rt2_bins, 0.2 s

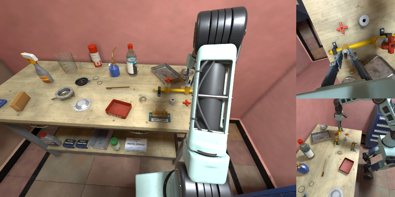R 571 -191 98, 0 0 -100, 17 99 0, 26. Camera -1 128 591, 68 -6 -73, -9 -100 0

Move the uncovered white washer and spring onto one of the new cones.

0 129 128 128 128 128 128 215
